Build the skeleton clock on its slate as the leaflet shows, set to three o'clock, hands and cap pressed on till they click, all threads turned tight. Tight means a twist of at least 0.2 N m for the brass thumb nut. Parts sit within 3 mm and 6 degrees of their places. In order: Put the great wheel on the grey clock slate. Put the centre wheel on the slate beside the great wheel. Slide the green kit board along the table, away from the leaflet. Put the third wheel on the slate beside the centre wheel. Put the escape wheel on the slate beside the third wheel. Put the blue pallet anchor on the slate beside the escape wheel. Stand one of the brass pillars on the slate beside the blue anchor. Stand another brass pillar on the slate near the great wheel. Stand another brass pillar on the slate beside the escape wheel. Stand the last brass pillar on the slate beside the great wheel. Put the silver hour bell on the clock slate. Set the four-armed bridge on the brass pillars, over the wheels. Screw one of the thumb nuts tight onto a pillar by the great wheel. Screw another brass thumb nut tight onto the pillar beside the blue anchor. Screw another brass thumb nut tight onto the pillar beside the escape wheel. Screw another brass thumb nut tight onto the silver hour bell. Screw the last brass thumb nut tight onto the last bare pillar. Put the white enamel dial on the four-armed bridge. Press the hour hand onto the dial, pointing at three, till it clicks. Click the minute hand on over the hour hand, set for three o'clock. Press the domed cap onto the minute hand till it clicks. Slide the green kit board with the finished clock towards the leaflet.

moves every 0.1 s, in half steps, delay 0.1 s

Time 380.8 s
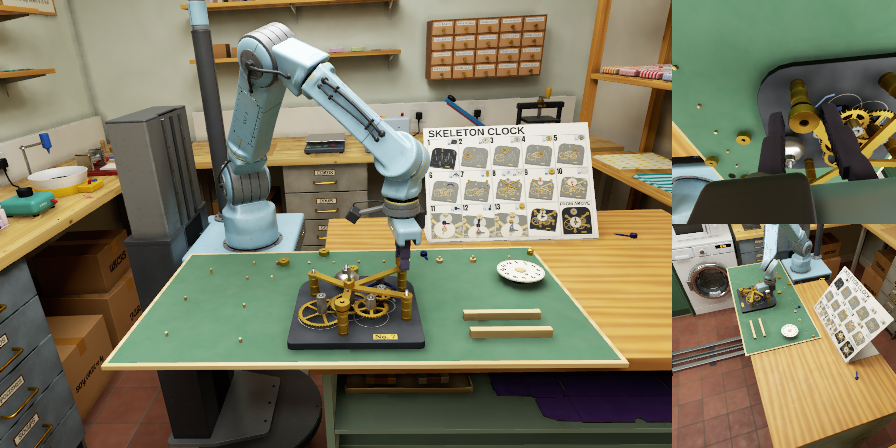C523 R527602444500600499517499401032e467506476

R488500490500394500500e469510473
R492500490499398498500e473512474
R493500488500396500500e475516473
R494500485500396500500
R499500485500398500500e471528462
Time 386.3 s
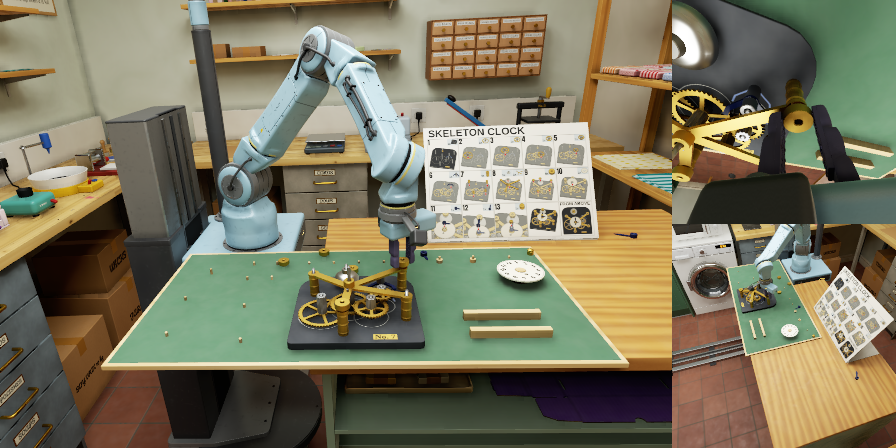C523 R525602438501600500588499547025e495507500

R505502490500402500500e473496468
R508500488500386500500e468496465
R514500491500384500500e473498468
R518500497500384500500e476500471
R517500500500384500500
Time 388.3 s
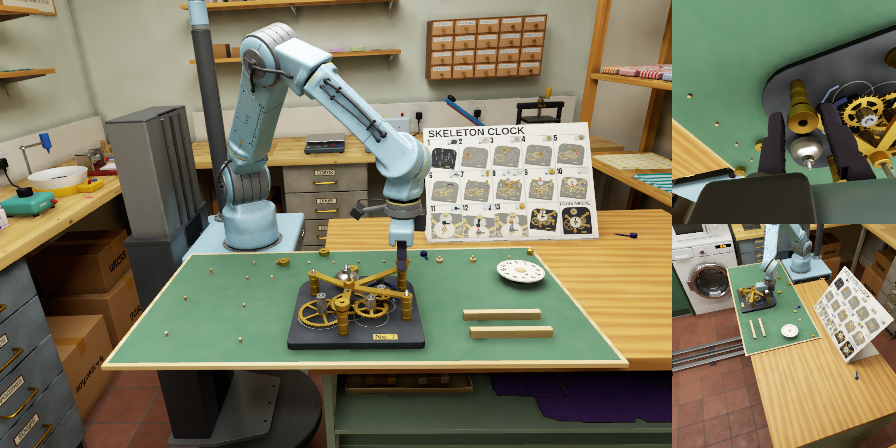C523 R528602444500600499490499400031e468506476

R486500497500394500500
R488500492500394500500
R489500489500394500500
R491500488500396500500
R495498487500398500500e474520471
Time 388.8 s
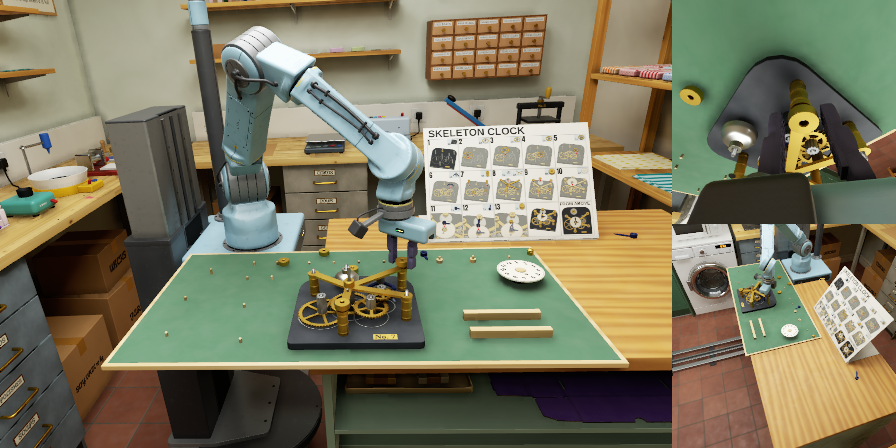C523 R524602442500600499580500440031e460508470

R497500486500400500500e475522469
R501502485500400500500e476528464
R504500488500398500500e467546446
R507500489501398502500e456570429
R511498489500398500489e460582428
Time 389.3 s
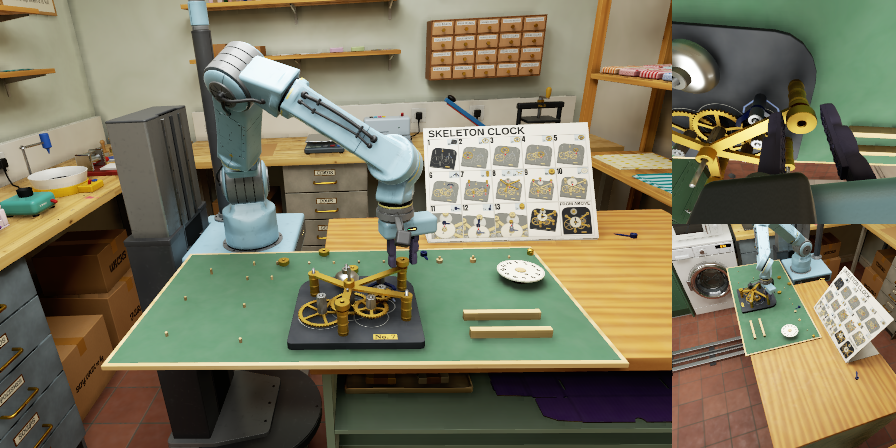C523 R524602439500600499595500531031e453515460

R510500492500422500500e476564449
R505500496500460500500
R502500499500486500500
R500500500500496500491
hold
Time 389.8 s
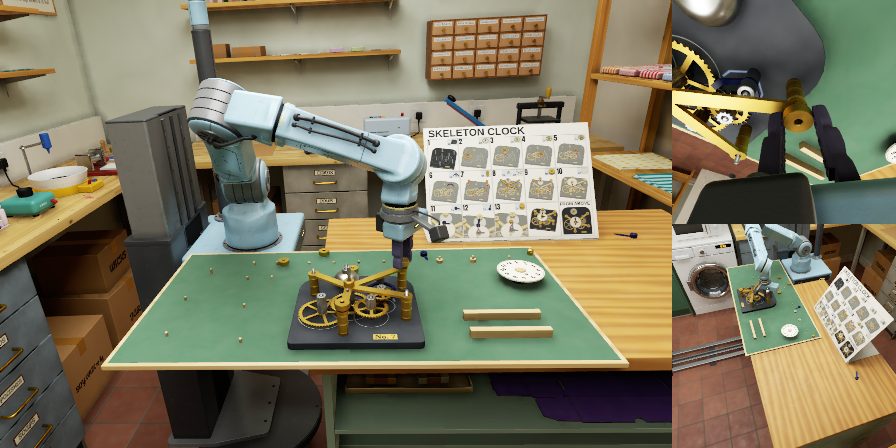C523 R525602437500600499563500578024e447528449

hold
R495502504500544500500e514464527
R492502507501588502500e532430556
R492502512501602502500e545422573
R493502511501602502500e551430577
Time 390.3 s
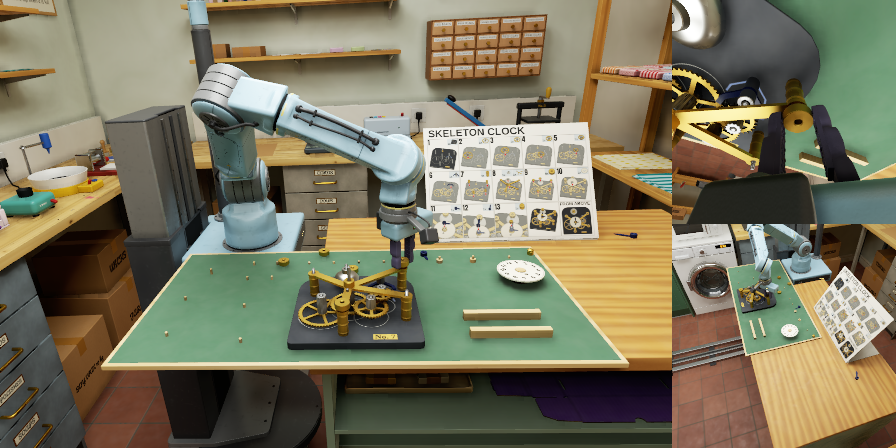C523 R525602438500600500584500554024e451521455

R496502512501604502500e542452559
R497502514499606503500e530470540
R499502513499606503500
R503502514501608502500
R505502513501608502500
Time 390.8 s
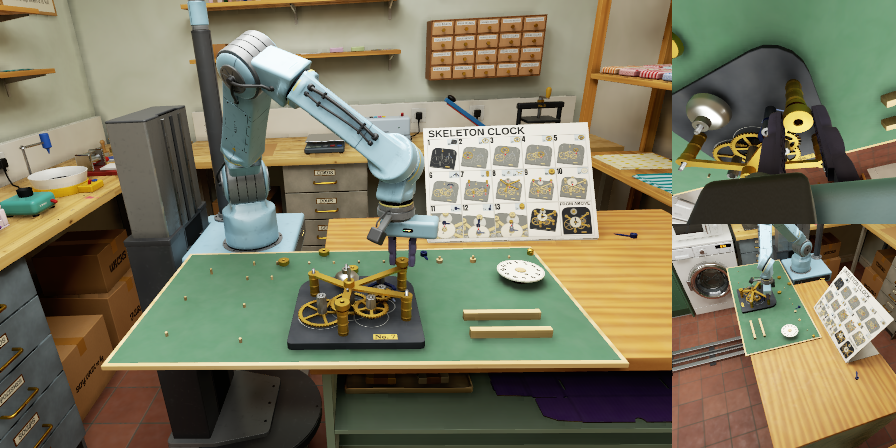C523 R525602441501600499592499461024e460509469

R507502512501608502500
R510504509501610502500
R511504507501612502500
R512504504500614500500e529496519
R513504501500612500500
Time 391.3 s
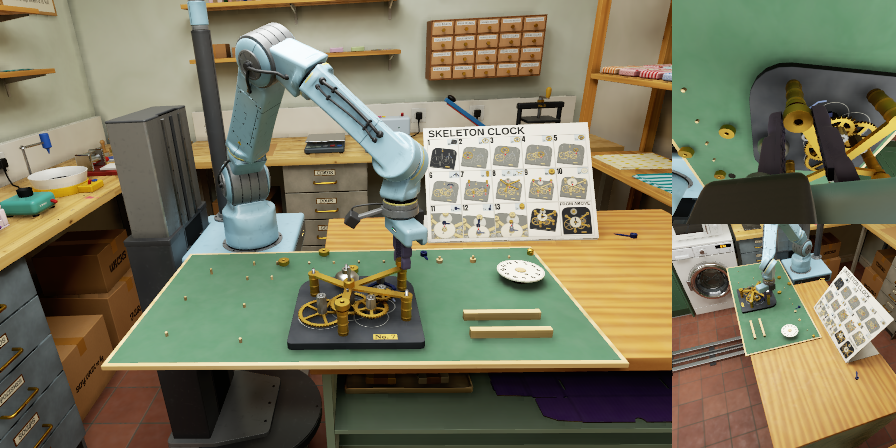C523 R527602443500600499515499401024e468505477

R513504499502614499500
R511504496502614499500
R511504494500614500500
R509504490500616500500
R507504489500620500500e526506513
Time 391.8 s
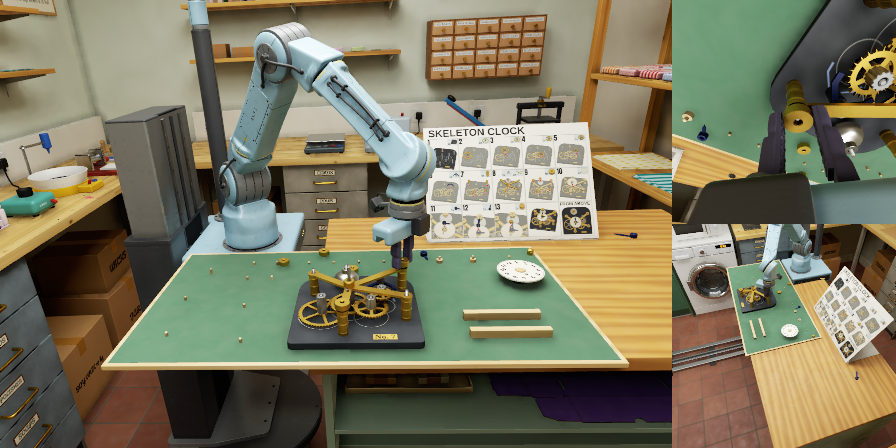C523 R530602442500600499421500438024e476505482

R503504486500620500500
R501504485500622500500
R497504486500620500500
R494504485500620500500
R491504486500618500500
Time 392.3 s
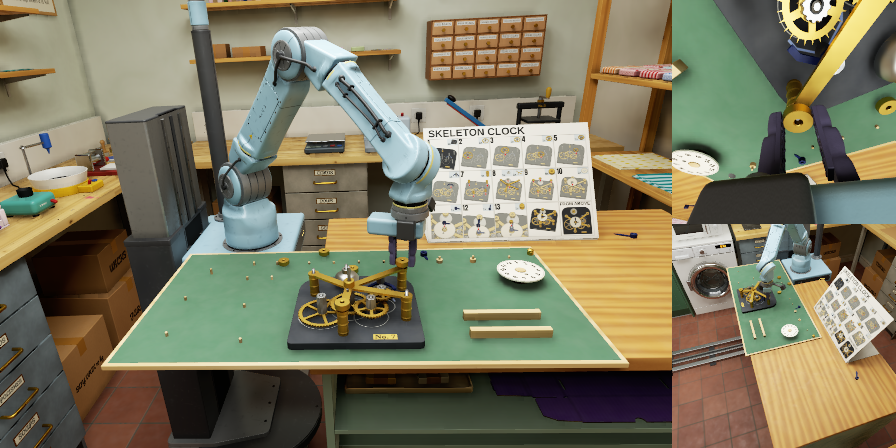C523 R530602438500600500411500545024e483506487

R489504489500620500500
R486504490498620501500e522504519
R485504493498620501500
R484504497498620501500
R483504500498620501500
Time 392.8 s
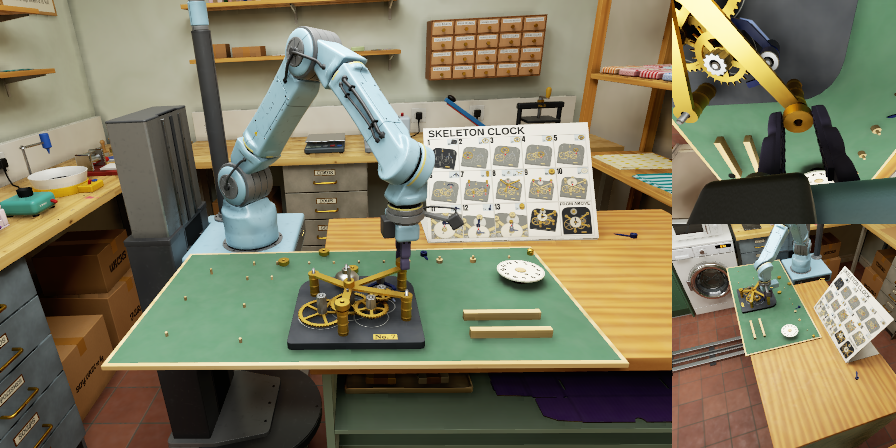C523 R528602437500600500501500600024e489507493

R484504504498620501500
R485504506499618503500e528508530
R489504506499598503500
R493504503499552503500
R494504500499516503500
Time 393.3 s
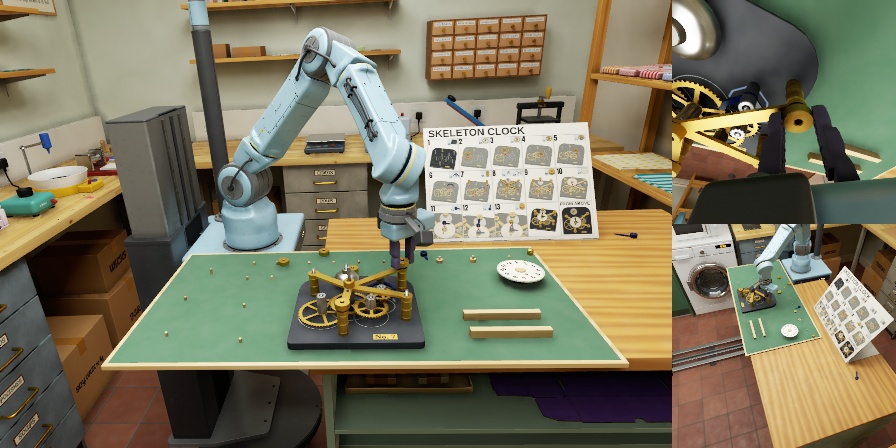C523 R525602438501600500587499549024e496508501

hold
hold
R495504498501494502510
R494504496501482502508
R499504492498444501500
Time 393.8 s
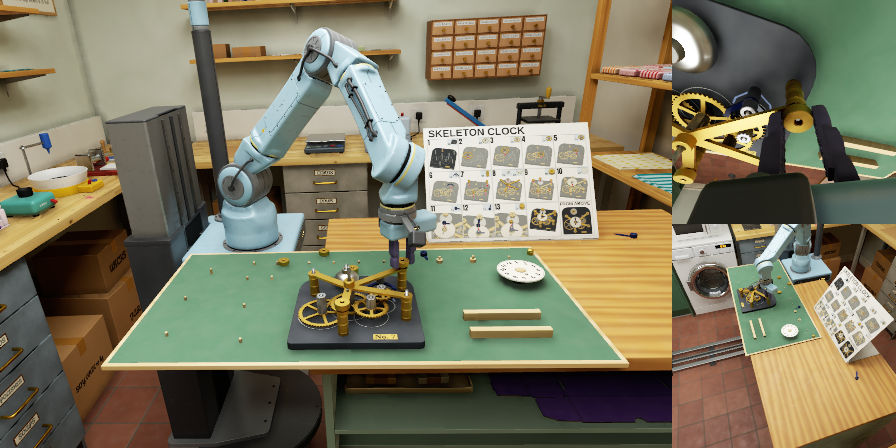C523 R525602438500600500590500544026e497508502

R507500489500404500500
R510498488500384500500
R514500491500384500500
R516500496500382500500
R516500498502382499500e473496468
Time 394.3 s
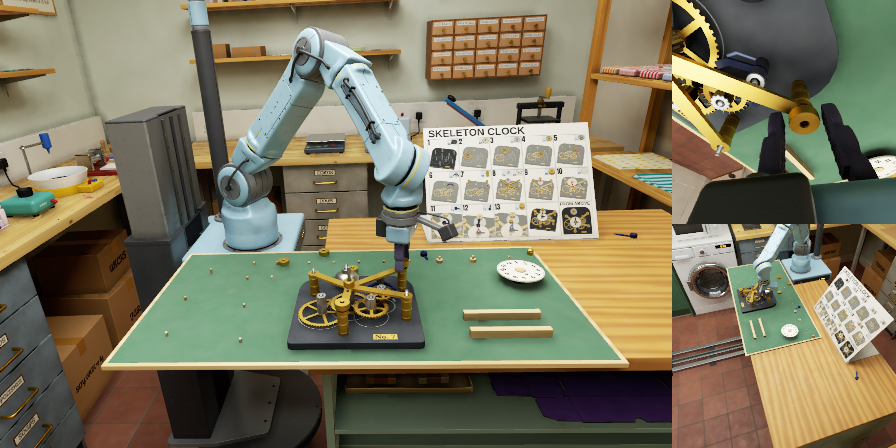C523 R526602436500600499527501596032e491507495

R516500503502384499500e472496470
R515500507500384500500e476498477
R515500511500382500500
R511498513500384500500
R508500514500384500500
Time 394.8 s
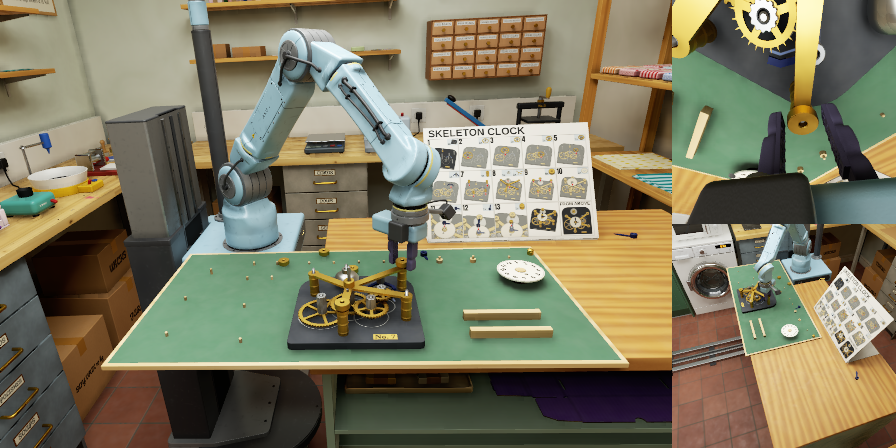C523 R531602437500600500425500566032e485507488

R504500516500382500500
R500500517502384499500
R496500517502382499500
R493500515500384500500e466496479
R490500514500384500500
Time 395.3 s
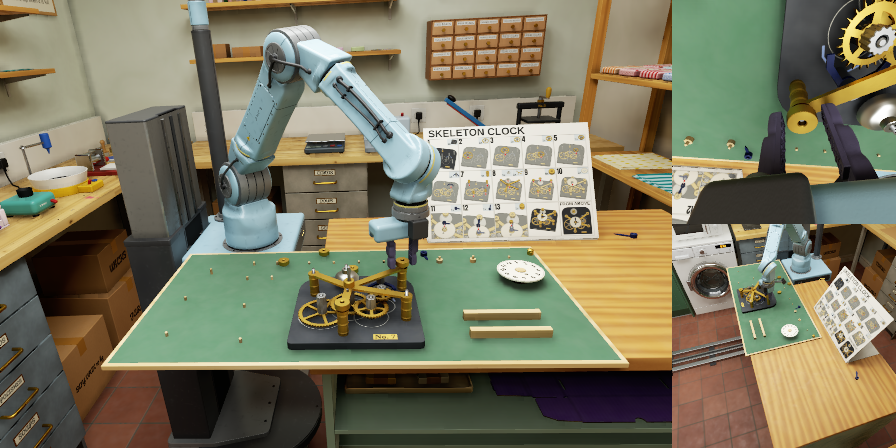C523 R531602441500600500408500462032e478506483

R487500511500386500500
R486500508500388500500
R484500504500388500500
R485500501500388500500
R487500499500390500500
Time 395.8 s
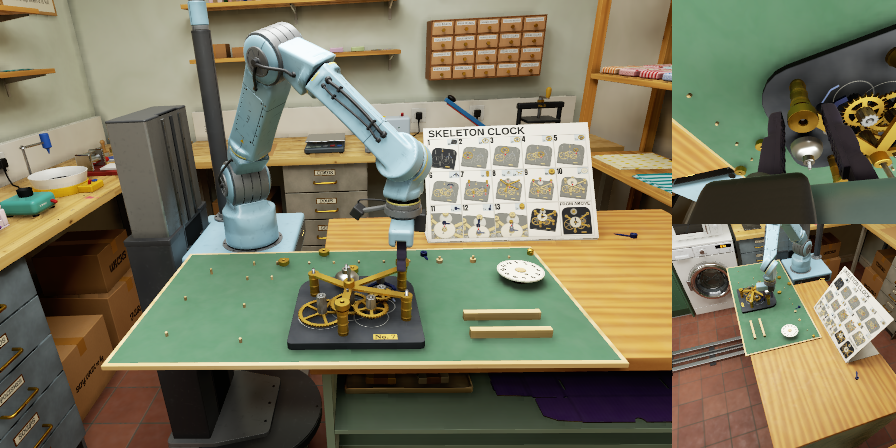C523 R528602444500600500490499400032e470505478

R485500495500392500500e463510471
R486500490502392499500e465512469
R489500489502394499500e470512473
R494500489500394500500e475514473
R495500487500396500500
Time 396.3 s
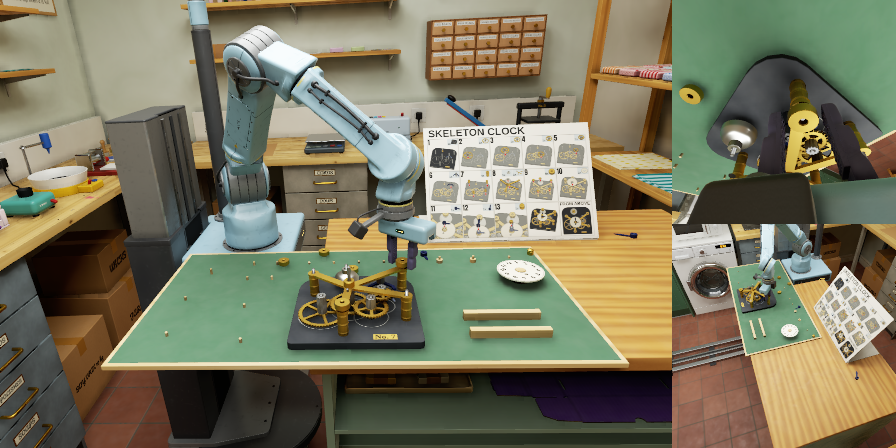C523 R524602442500600500580500440032e461507471

R496500484500400500500
R501502485500398500500e475526467
R504500488502398499500e463544448
R507500489502394499500e454566430
R511500489500396500488e456580425
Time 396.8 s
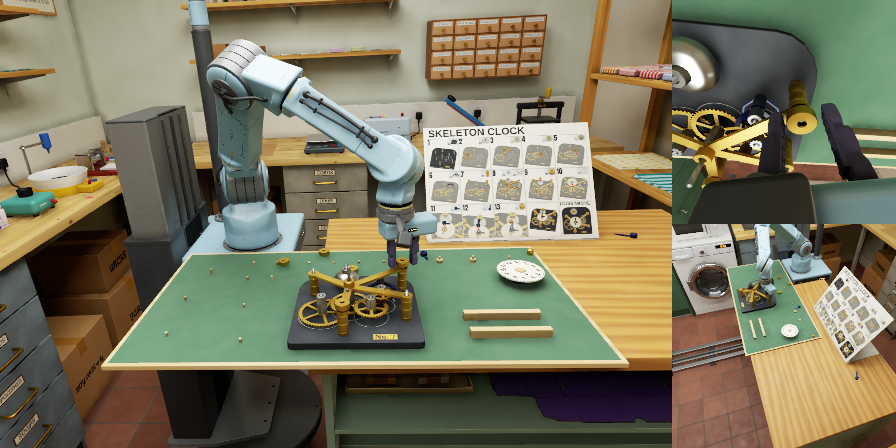C523 R524602439500600500594500533032e454515461

R510500492500420500500e473566446
R507500495500456500500e489532476
R502500499500484500500
hold
hold
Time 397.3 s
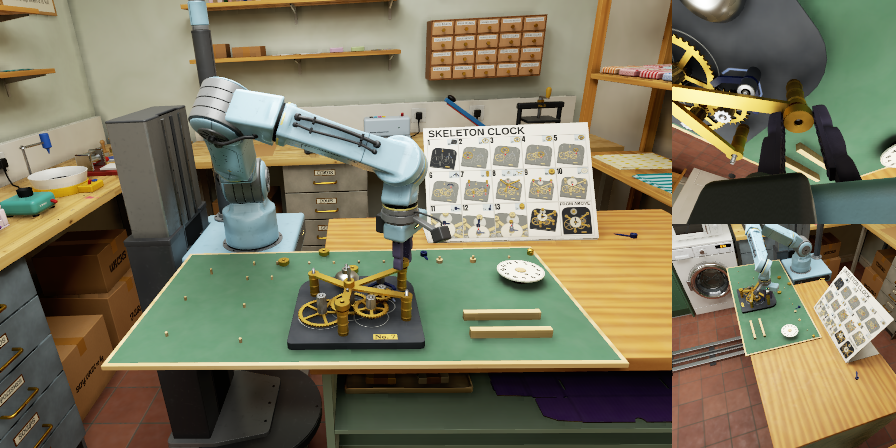C523 R526602437500600500559500581025e448528450

R495500504500544500490e514460531
R492502507500588500500e534426562
R491502510498602501500e545422575
R493500511499606503500e541440564
R494500513501604502500
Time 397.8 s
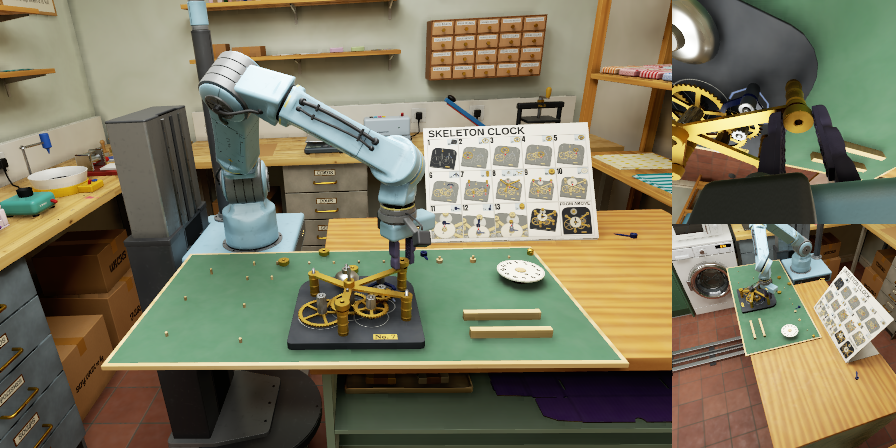C523 R525602438501600500591499542024e454516460

R497500514501604502500
R499502513501602502500
R503502514501604502500
R505502513501606502500
R507502512501606502500
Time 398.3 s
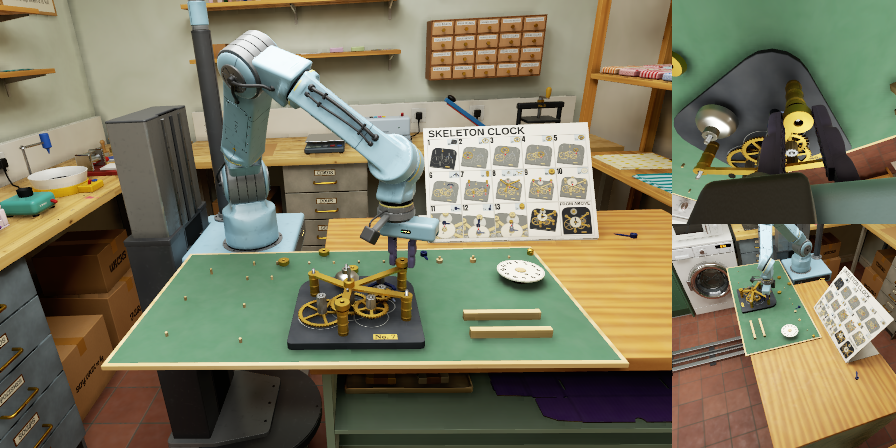C523 R525602441501600499586499448024e460509469

R508502510501608502500e526490522
R510502509501608502500e527494520
R511502507501610502500
R512502504500612500500
R513502499502612499500
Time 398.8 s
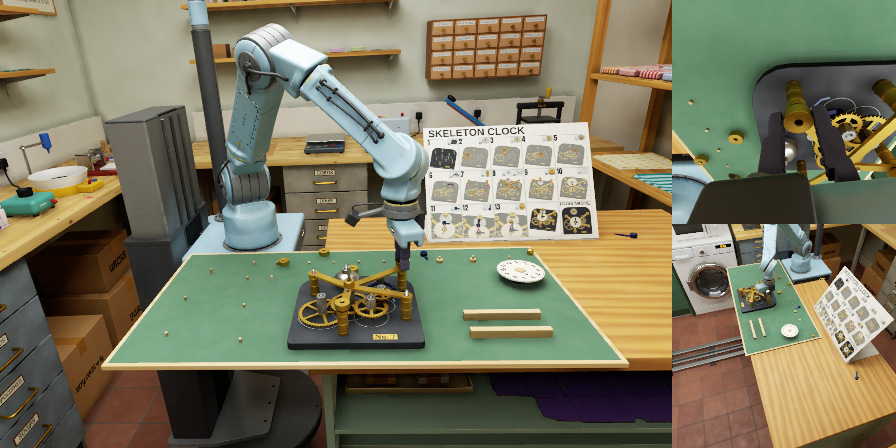C523 R527602443500600499502499400024e468506476

R512502498502612499500
R512502493500618500500
R510502492500618500500e529504515
R507502489500618500500
R504502488500618500500
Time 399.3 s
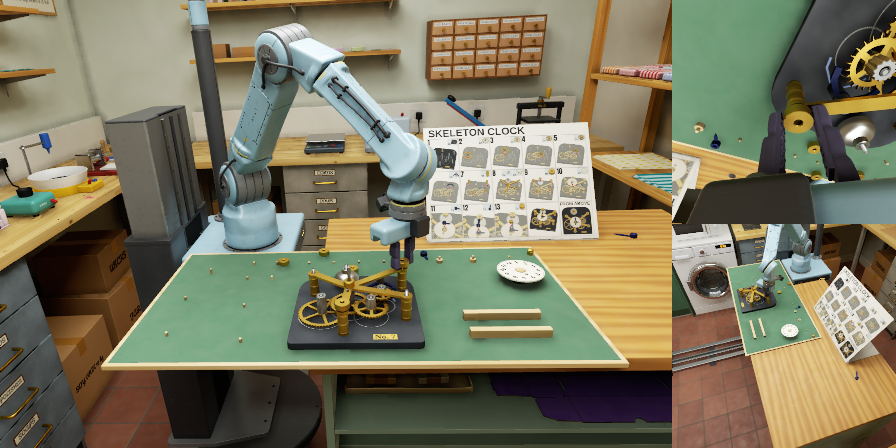C523 R530602441500600499413500451024e476505482

R501502487500618500500
R499502485500618500500
R495504487500614500500
R492504486500616500500e520504514
R489504489500618500500
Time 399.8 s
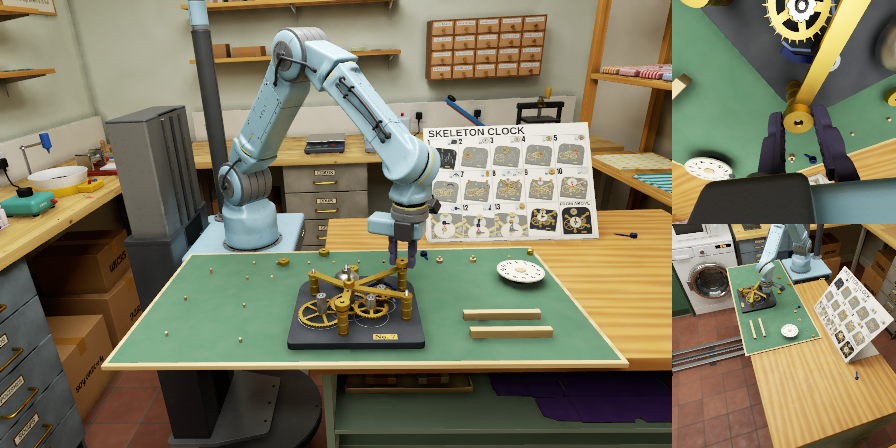C523 R530602438500600500417500555024e483506487

R488504490500618500500
R485504495498614501500
R488502496498586501500
R504500500502466499500
hold
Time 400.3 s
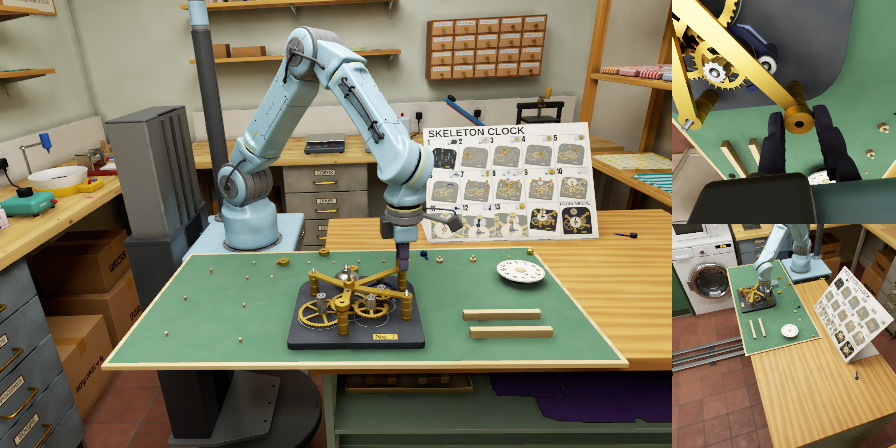C523 R527602437500600500502500600025e489507493

R506500500
hold
hold
R499502498500514500500
R497502499500526500500
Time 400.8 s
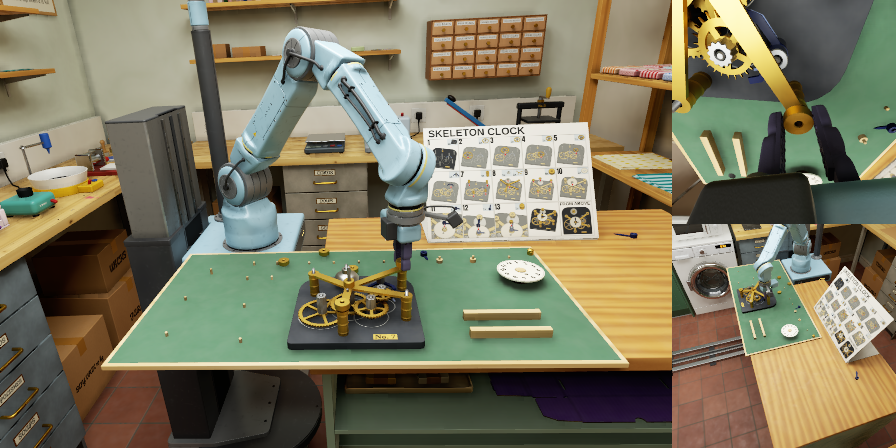C523 R528602437500600500475500597024e487507491

R499502498500520500500
R499502498
hold
R499502498500502500500
R499502498500504500500
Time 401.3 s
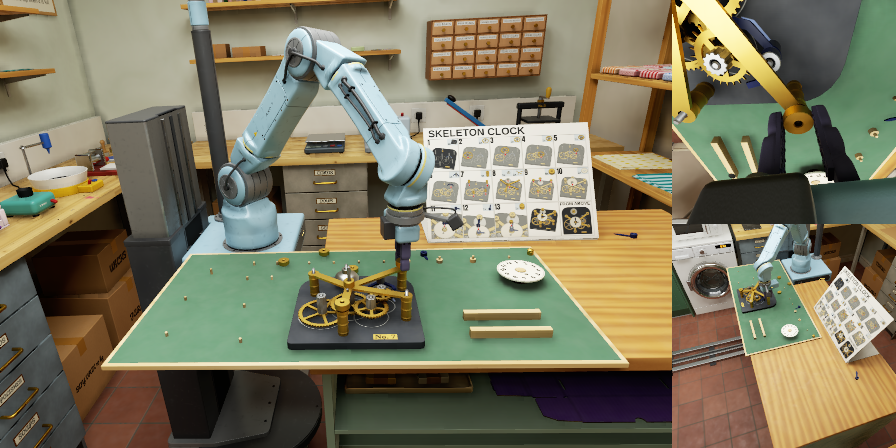C523 R528602437500600500487500599024e488507492

R499502498500514500500
R497502499500524500500
R497502499500518500500
R499502498500508500500
hold
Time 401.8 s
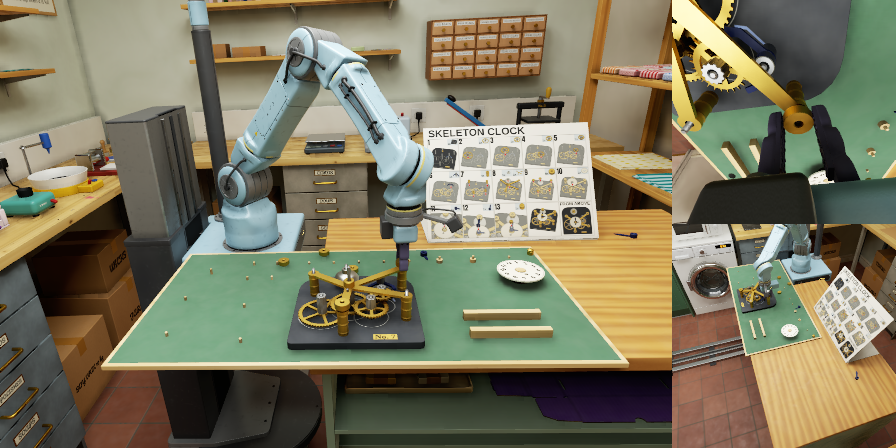C523 R528602437500600500499500600024e489507493

hold
R500500496500502500510
R500494496500502500508
R499476498
R497462503500498500500
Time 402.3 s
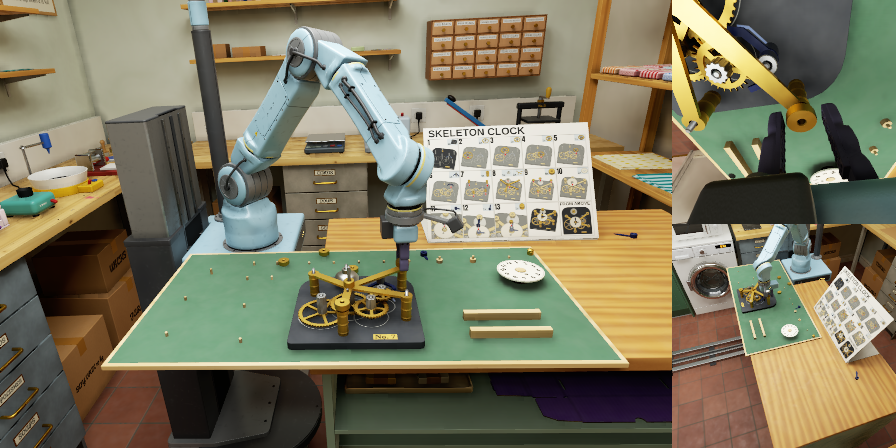C523 R528601436500600501500499600032e489507492

R496466506500486500500
R495476508500472500503
R487482518500454500500
R481488529500436500500e462476506
R474500538500420500500
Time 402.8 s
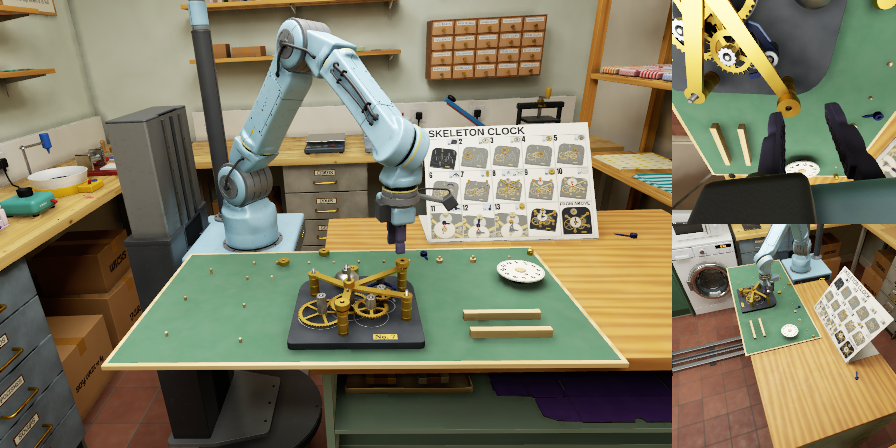C523 R525594439500600500473500596035e484502495

R469510544500408500500
R471520547500400500500
R468526546500396500500
R468528544500396500500
R469528544500398500500
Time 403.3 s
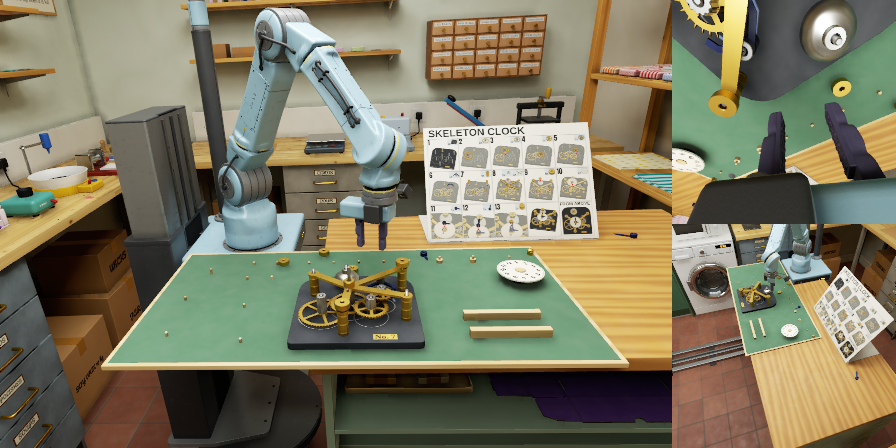C523 R517598451500600500407500538035e473496497

R470528546500398500500
R470530546502398499500e470494490
R469530544500398500500e472496487
R473530540500402500500
R477526536500414500500
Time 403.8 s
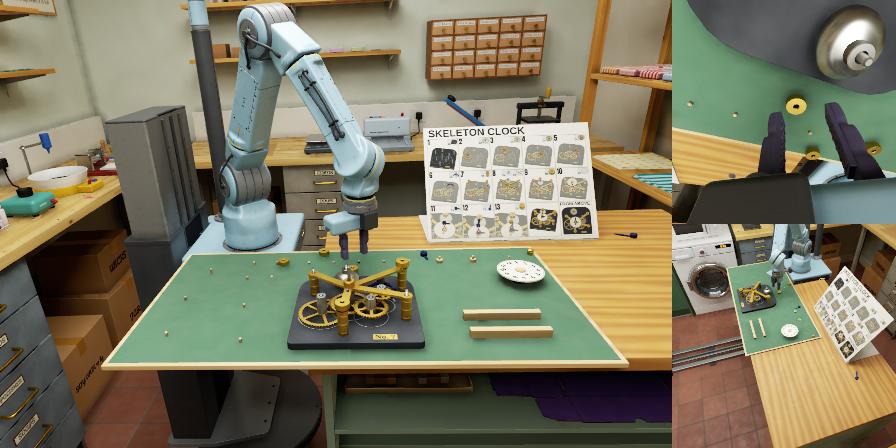C523 R508607463500600500417500445035e466494495

R481524529500430500500
R486522520500446500500
R492518512500462500500
R495508504500480500500
hold
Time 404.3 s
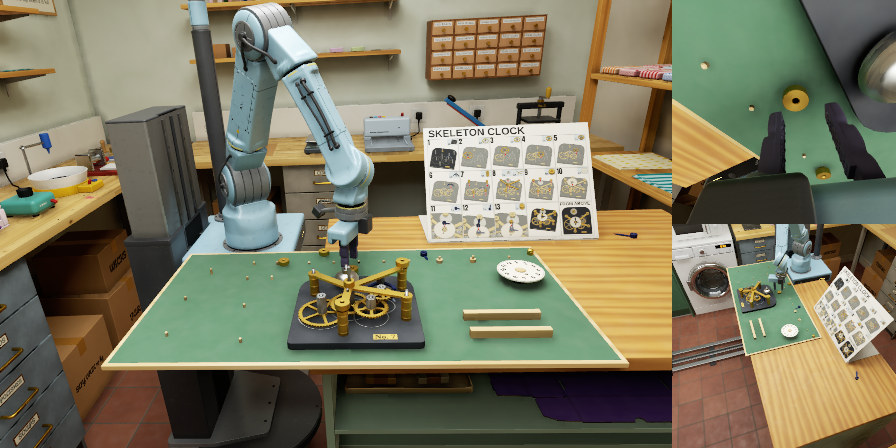C523 R504613469500600500457500410035e463495492

R500500500
hold
R502502499
R506506498
R510510498500502500500
R506514500
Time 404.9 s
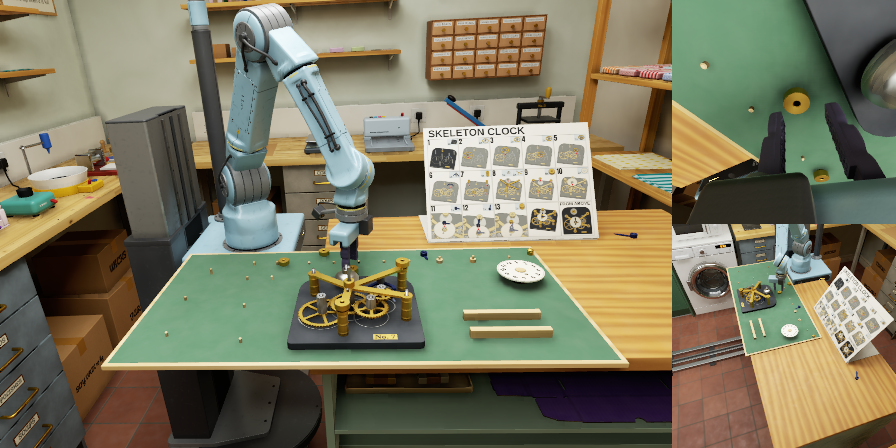C523 R505613468500600500458500409035e464495492

R502514499
R499516498
R500520500
R500516500
R499508498
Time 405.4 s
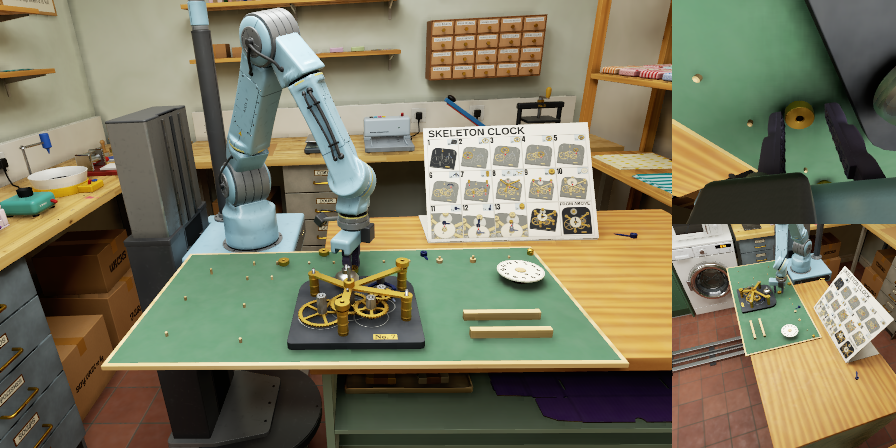C523 R506618468500600500457500410035e467497489

hold
R499502498
R500502500500500500465
hold
R500500500
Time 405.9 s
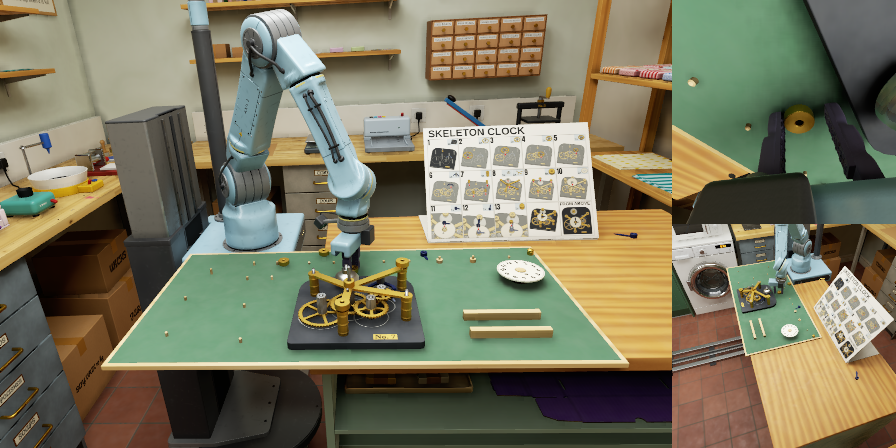C523 R506619468500600500457500410032e468498489

hold
hold
hold
hold
hold
R500476500
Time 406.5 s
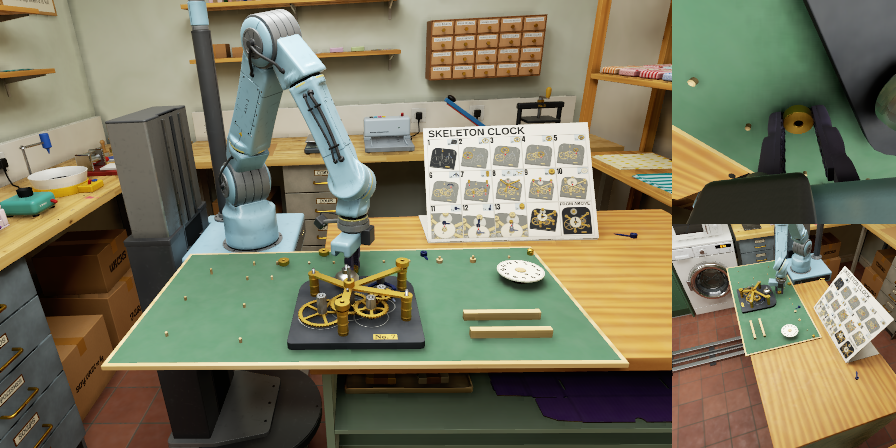C523 R506619468500600500457500410024e468498488

R499456498500498500500
R500450494500488500500
R504456488500474500500
R508458476500452500500
R511458462500434500500
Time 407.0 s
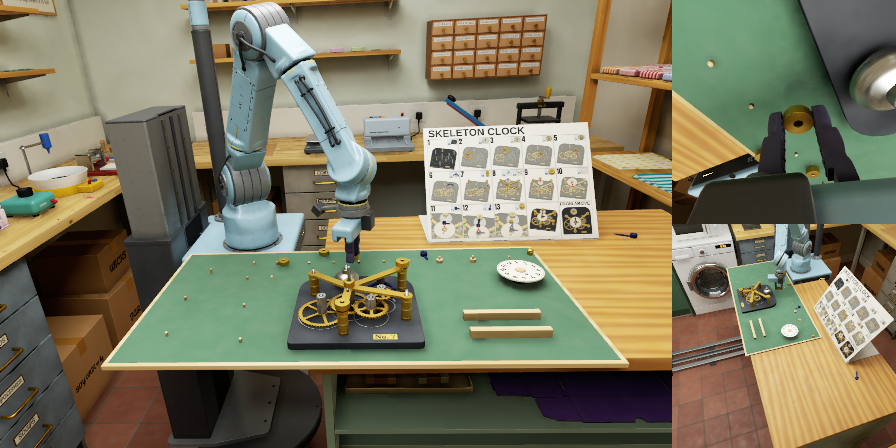C523 R506609467500600500466500406024e462494493

R516462447502422499500
R519470437502416499500e475518452
R520478428500412500500e475528439
R522486423500408500500
R524492422499406498500
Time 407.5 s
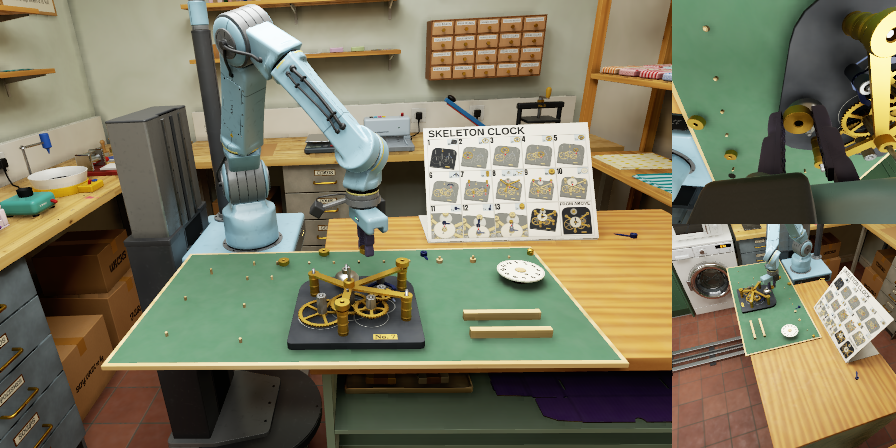C523 R510600452500600500538500407024e455497483

R524494422499406498500e474554420
R522496423500406500500e459574402
R520496424499410498500e461582403
R522496428499414498500e472586414
R521496430499418498500e488580434
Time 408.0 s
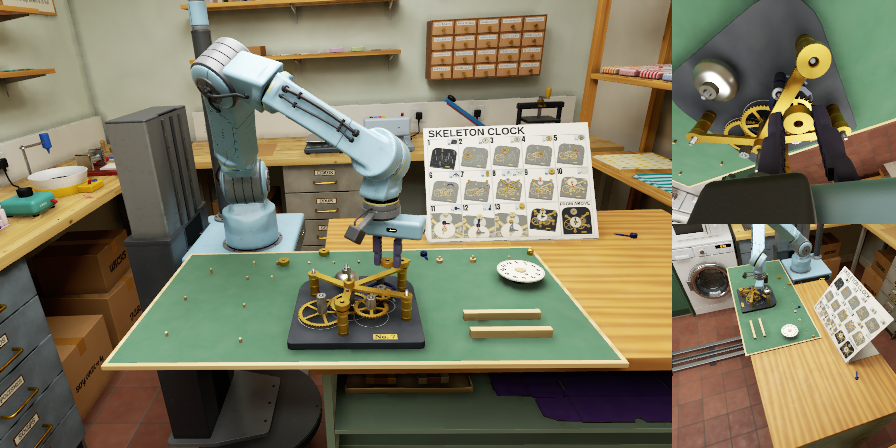C523 R517598431500600500596500470024e448514460

R519500433500420500500e508562454
R518504440498428501500e518550468
R515508454498442501500e517538477
R509510469500458500500
R505506485500478500500
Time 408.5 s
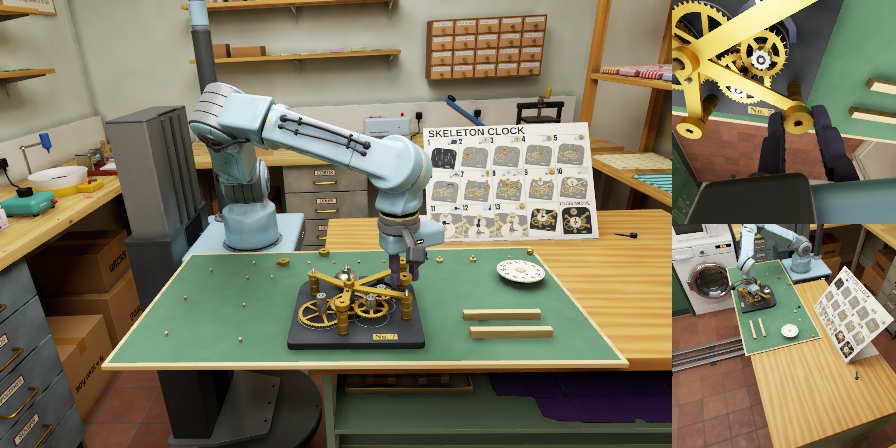C523 R522598414500600500593500538024e449531448

hold
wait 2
R500500500
R500502500
R500506500
R500510500
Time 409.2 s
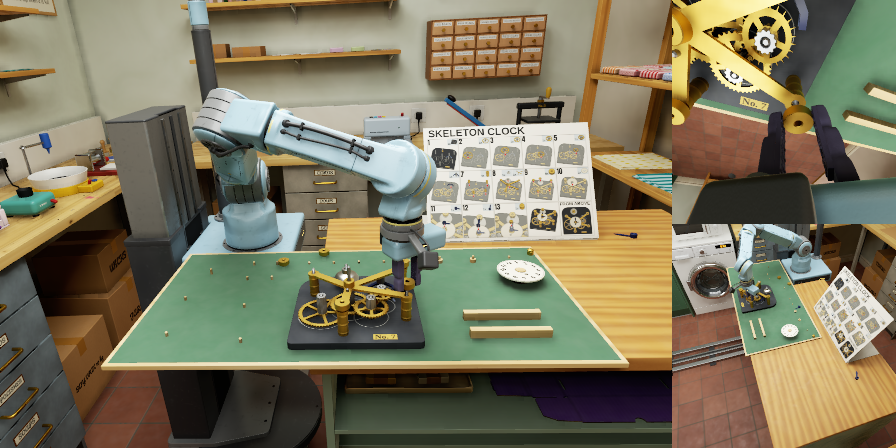C523 R523599412500600500589500546024e450532447

R500512500
R500510500
hold
R500500500500500500500
hold
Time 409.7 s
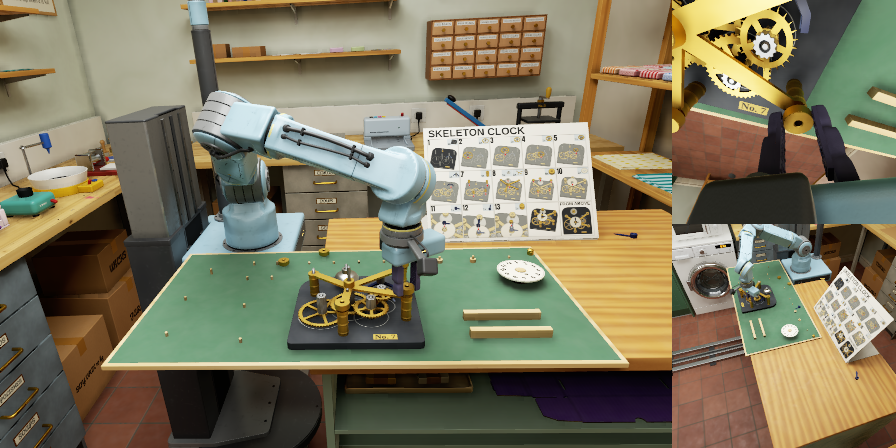C523 R522602412499600500589500546024e450533446

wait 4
R500500500499506498500
R500500504500544500500e515468522
R497502510500584500500e537438546
R499502513500600500500e547434557
R501502513500602500500e543452546
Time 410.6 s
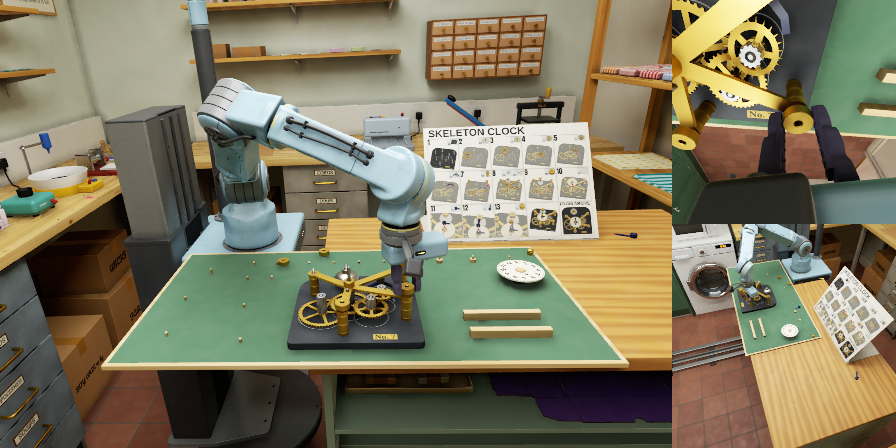C523 R522602413500600500599500516024e454527451

R502502512501602502500
R504502511501600502500
R506502511501600502500
R510502509501602502500
R512502508501604502500
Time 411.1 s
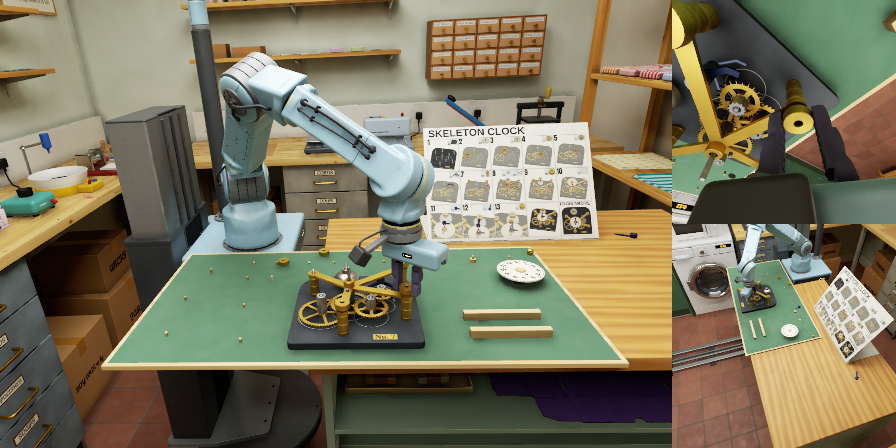C523 R523602416500600500569500428024e462518460

R513502506501606502500e525496514
R514502503501606502500
R513502501502608499500
R515502499502608499500
R513502495503610501500
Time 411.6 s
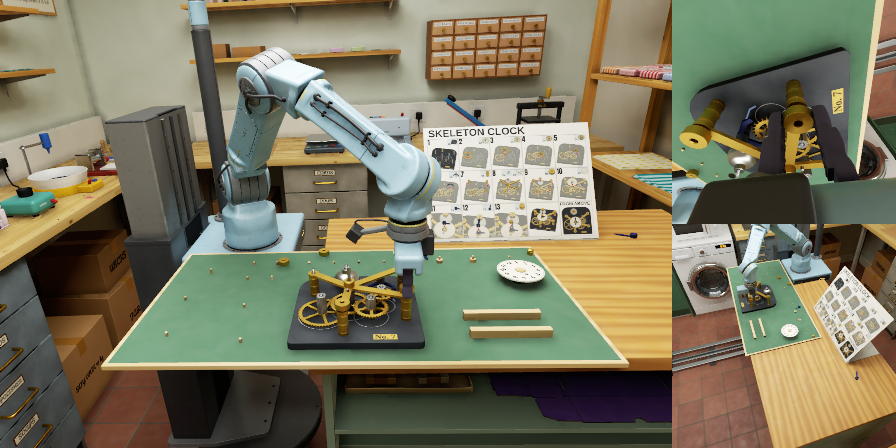C523 R526601417500600499477499403024e469516465

R512504493503610501500
R511504489500614500500e529506508
R508504488500614500500
R506504487500616500500
R503504486500616500500
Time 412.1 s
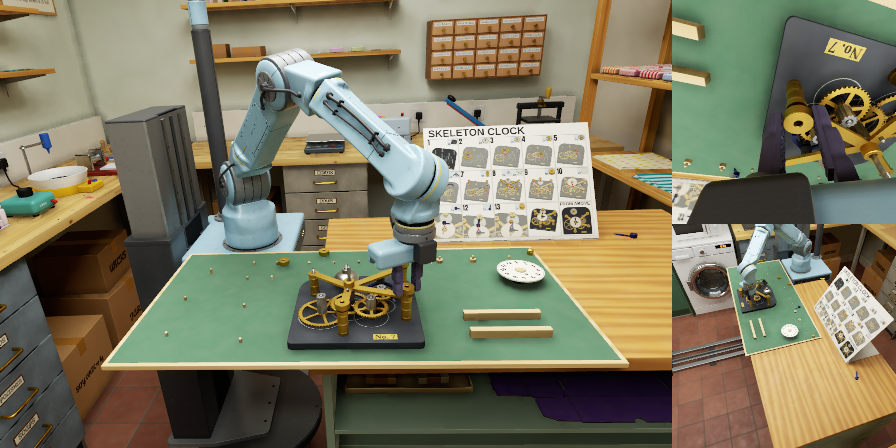C523 R528601415500600500404500472024e477517468

R499504485500616500500
R497504486500616500500
R493504488500616500500e522508507
R491504488501618502500e520506507
R488504490501616502500
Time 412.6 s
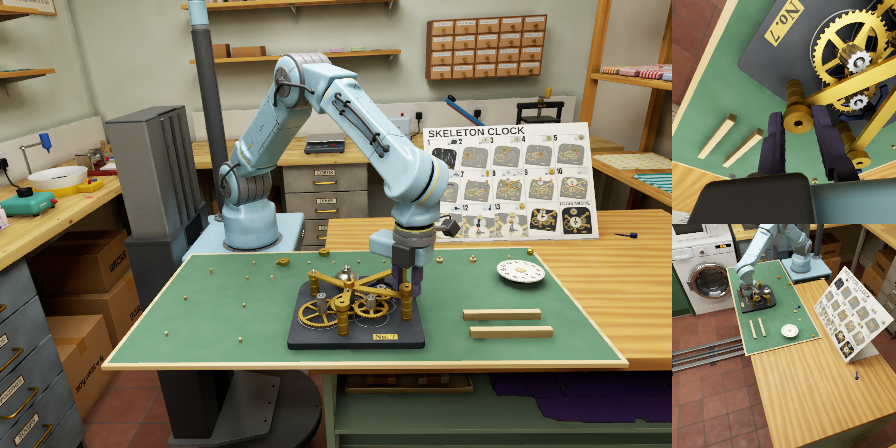C523 R528601412500600500432500573024e484518472

R486504492500614500500
R485504495500616500500
R485504499501618502500
R485504501501616502500
R487504505501616502500e526504522
